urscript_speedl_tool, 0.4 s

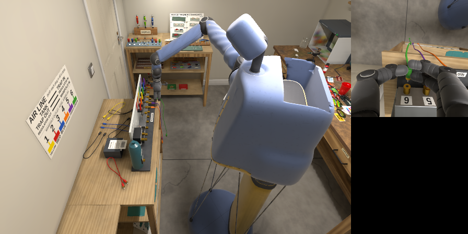R -151 1158 1444, -3 100 -4, 5 -4 -100, 1, tips 0 -14 159, 15 5 161, -15 12 161. Base. Camera 2076, 0 69 73, 100 0 0

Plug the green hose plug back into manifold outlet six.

speedl(in_tool([-0.035, -0.002, 0.002, -0.04, 0.01, 0.00]), a=5)
rq_move(255)
set_thumb([0.000, 0.000, 0.000])
set_index([0.000, 0.000, 0.000])
set_middle([0.000, 0.000, 0.000])
set_base([0.000, 0.000, 0.000])
